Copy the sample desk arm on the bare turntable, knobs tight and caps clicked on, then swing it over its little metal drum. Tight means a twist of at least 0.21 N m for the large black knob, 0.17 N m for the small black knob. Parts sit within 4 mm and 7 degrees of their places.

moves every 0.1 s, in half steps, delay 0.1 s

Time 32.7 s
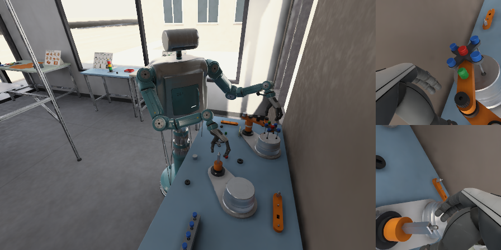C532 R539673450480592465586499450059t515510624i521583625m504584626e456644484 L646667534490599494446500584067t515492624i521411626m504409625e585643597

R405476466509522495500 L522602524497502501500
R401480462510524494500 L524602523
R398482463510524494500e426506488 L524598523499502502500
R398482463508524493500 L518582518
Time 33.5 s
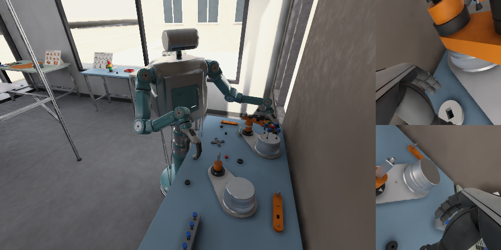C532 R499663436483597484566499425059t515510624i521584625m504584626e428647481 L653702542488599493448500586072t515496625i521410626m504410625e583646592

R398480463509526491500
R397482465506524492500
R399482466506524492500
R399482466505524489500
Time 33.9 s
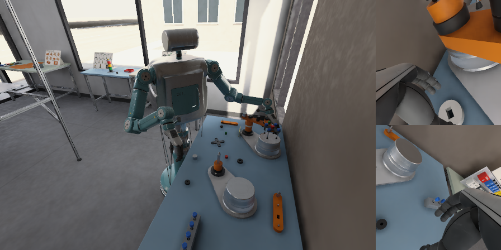C532 R480659430487599491553499415059t515510624i521584625m504584626e413645482 L653702542488599493448500586072t515496625i521410626m504410625e583646592

R397482465505524489500
R397480465505524489500
R401480465504524491500
R417484470502520492500
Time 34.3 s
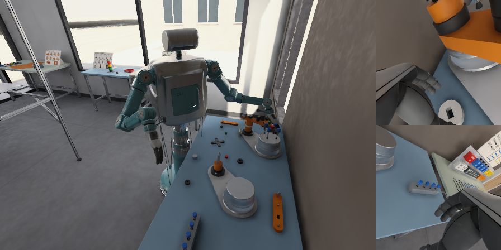C532 R456655422495600498536499407059t515510624i521584625m504584626e400642486 L653702542488599493448500585072t515496625i521410626m504410625e583646592

R435490477501514494500
R463494489502508496500
hold
hold
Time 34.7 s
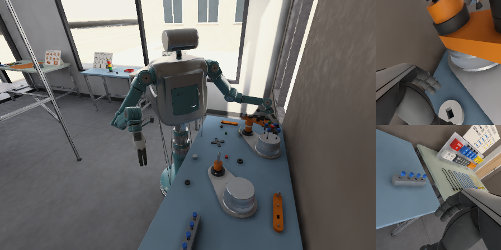C532 R442652417500600499526499403059t515510624i521584625m504584626e394640488 L653702542488599493448500585072t515496625i521410626m504410625e583646592

hold
hold
L499512502504506491500t500499500m500503500
L499526502508512484500t500497500i500502500m500505500
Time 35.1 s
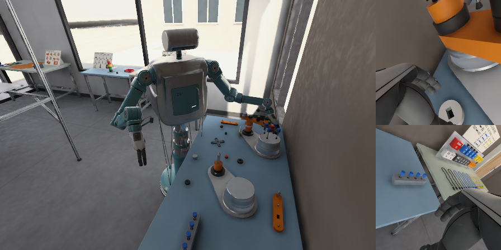C532 R442652417500600500525500403059t515510624i521584625m504584626e394640488 L653702542488599493448500585072t515496625i521410626m504410625e583646592

L498536499509514482500m500505500
L500536500507512486500t500497500m500505500
L500530500504508491500t500497500i500502500m500505500
L500520500m500505500
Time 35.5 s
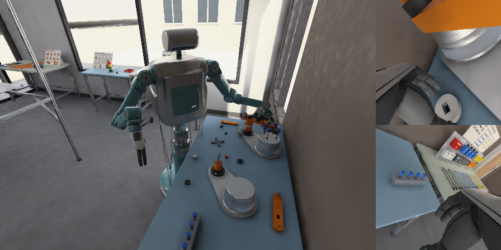C532 R442652417500600500525500403059t515510624i521584625m504584626e394640488 L654709542499600499456500590066t515494625i521411626m504415625e582647592

Lt500497500i500502500m500505500
Lt500497500i500503500m500505500
Lt500497500m500505500
L499502502t500497500m500505500
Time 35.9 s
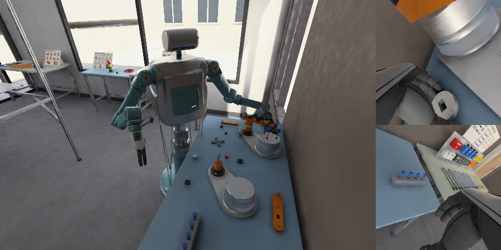C532 R442652417500600500525500403059t515510624i521584625m504584626e394640488 L654711542500600500457500590058t515491625i521414626m504421625e582647591

Lt500497500i500503500m500505500
Lt500496500m500505500
L500500500t500501500m500500499
Li500503500m500499500
Li500504500
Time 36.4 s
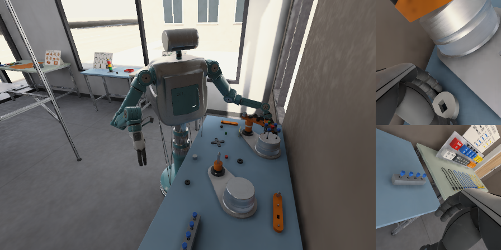C532 R442652417500600500525500403059t515510624i521584625m504584626e394640488 L654712542500600500457500590052t516489625i521417626m504425625e582647591

hold
Li500505500
Li500506500
Li500506500
Li500507500
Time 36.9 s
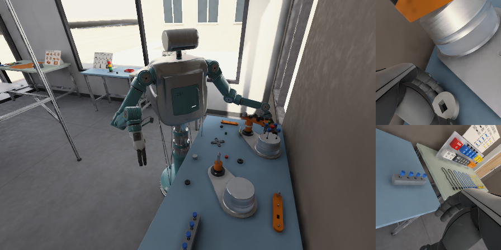C532 R442652417500600500525500403059t515510624i521584625m504584626e394640488 L654712542500600500457500590050t516490625i521424626m504425626e582647591

Lt500498499i500503499m500502499
L500496500t500491499i500505498m500503499
L500474500t501485499i500508498m500505499
L500446500t501484499i500510498
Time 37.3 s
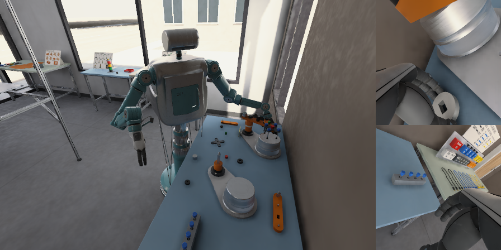C532 R442652417500600500525500403059t515510624i521584625m504584626e394640488 L654711542500600500457500590047t515489624i521427625m504426625e582647591

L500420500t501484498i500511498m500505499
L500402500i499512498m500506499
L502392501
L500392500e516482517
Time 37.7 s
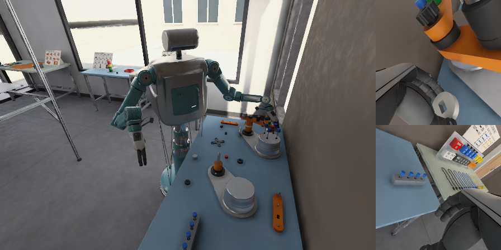C532 R442652417500600500525500403059t515510624i521584625m504584626e394640488 L654693542501600500457501590045t515488624i521427625m504427625e582646597

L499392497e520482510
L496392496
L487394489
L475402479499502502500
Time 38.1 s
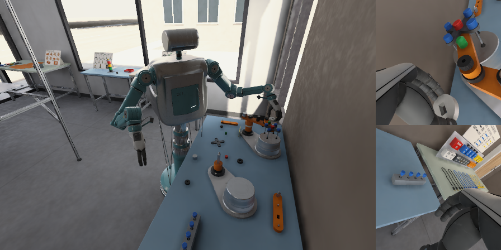C532 R442652417500600500525500403059t515510624i521584625m504584626e394640488 L653670542501600500457500590034t516481624i521434624m504430625e586642600

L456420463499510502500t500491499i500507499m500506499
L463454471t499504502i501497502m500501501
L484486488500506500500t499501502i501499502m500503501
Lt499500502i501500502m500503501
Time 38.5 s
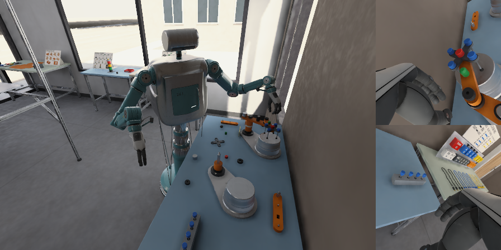C532 R442652417500600500525500403059t515510624i521584625m504584626e394640488 L646656536501600500461500592022t516473623i521438624m504435625e589639600

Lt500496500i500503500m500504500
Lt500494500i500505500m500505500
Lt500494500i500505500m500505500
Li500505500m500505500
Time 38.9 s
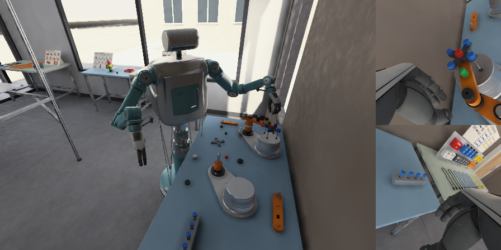C532 R442652417500600500525500403059t515510624i521584625m504584626e394640488 L646657536501600500462501593015t515470624i521441625m504439625e589639600

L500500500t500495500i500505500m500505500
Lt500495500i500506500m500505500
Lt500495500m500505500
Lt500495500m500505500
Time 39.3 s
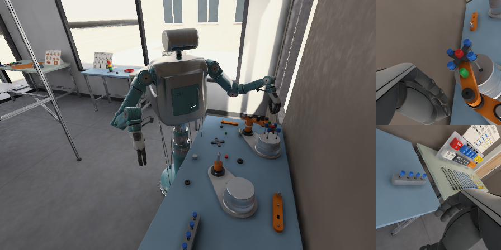C532 R442652417500600500525500403059t515510624i521584625m504584626e394640488 L646657536501600500462501593003t515464625i521447626m504446625e589639600

L503510504t500503500i500492500m500494500
L509534509500498500500t500510500i500486500m500487500
L517562515t500516500i500482501m500484500
L523586520500496500500t500518500i500480500m500482500
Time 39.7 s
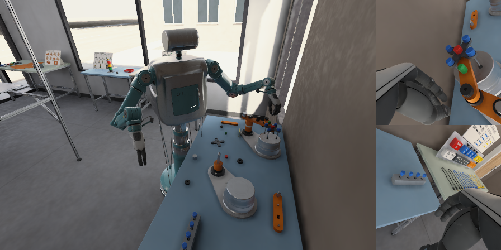C532 R442652417500600500525500403059t515510624i521584625m504584626e394640488 L647659537501600500462501592008t515465625i521443626m504442625e588639600

L528600525500494500500t500519500i500481499m500481500
L527604527t500519500i500481499m500481500
L527604527500496500500t500515500i500485500m500484500
L528602525501494498500i500491500
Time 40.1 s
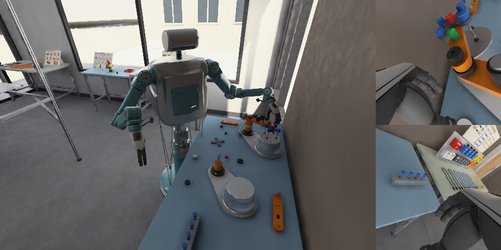C532 R442652417500600500525500403059t515510624i521584625m504584626e394640488 L653682542500600499459500591059t515490625i521416626m504417625e584643600

L527594522
L519578516501498498500
L511556510500498500500
L504528504
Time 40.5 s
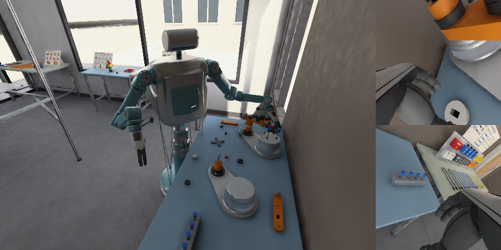C532 R442652417500600500525500403059t515510624i521584625m504584626e394640488 L658701546500600500456500590071t515496625i522410626m504410625e584644596

hold
hold
L500512500i500501500m500502500
L500526500t500496500i500504500m500505500
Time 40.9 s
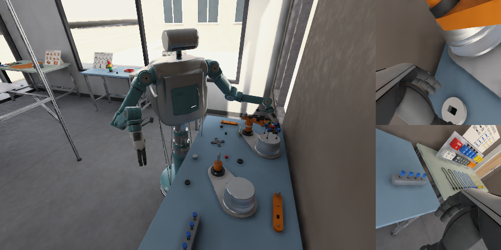C532 R442652417500600500525500403059t515510624i521584625m504584626e394640488 L658703547500600500456500590071t515496625i522410626m504410625e584644595

L500534500
L502534501503500499500i500505500m500505500
L500528500t500497500i500505500m500505500
L500520500t500497500i500505500m500505500
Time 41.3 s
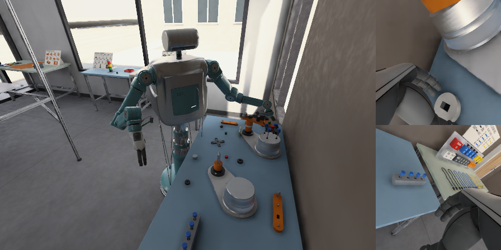C532 R442652417500600500525500403059t515510624i521584625m504584626e394640488 L658710547500600501456499590063t515493625i521415626m504415625e585645592

Lt500497500i500505500m500505500
Lt500497500i500505500m500505500
Lt500496500i500505500m500505500
Li500505500m500505500
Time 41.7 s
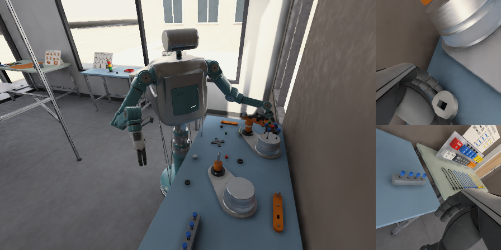C532 R442652417500600500525500403059t515510624i521584625m504584626e394640488 L658712547500600501456499590053t516489625i521421626m504421625e585645591

Lt500496500i500505500m500505500
Lt499500500i500505500m500505500
Lt500497500i500502500m500501500
Lt500491499i499504499m500501499
L500496500t501484498i499507499m500502499
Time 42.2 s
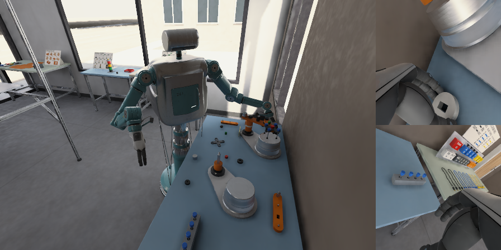C532 R442652417500600500525500403059t515510624i521584625m504584626e394640488 L658712547500600501456499590048t515489625i521425626m504426626e585645591

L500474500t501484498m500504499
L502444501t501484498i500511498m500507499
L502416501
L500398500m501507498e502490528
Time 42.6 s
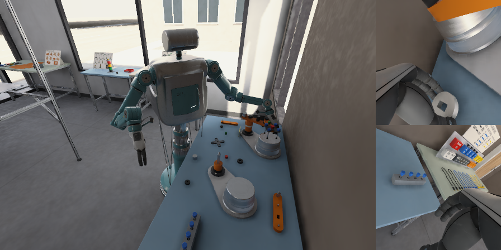C532 R442652417500600500525500403059t515510624i521584625m504584626e394640488 L658704547500600501456499590045t515486624i521425626m503425626e585644594

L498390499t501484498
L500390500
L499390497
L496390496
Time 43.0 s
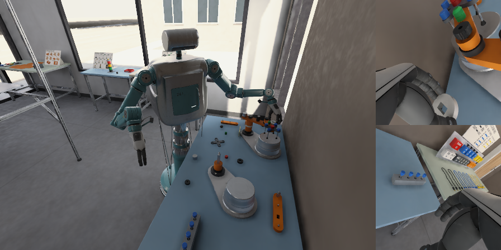C532 R442652417500600500525500403059t515510624i521584625m504584626e394640488 L658681547501600501456500590033t516479624i521432624m504429624e586642600

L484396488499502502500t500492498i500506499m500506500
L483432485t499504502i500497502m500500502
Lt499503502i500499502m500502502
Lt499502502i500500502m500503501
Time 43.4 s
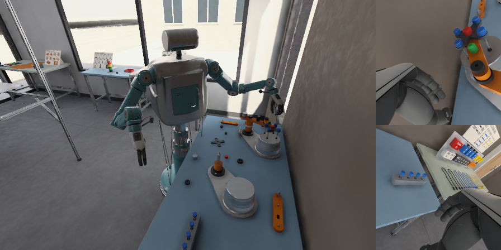C532 R442652417500600500525500403059t515510624i521584625m504584626e394640488 L656663545501600501457500590019t516470622i521437624m504434624e590637602

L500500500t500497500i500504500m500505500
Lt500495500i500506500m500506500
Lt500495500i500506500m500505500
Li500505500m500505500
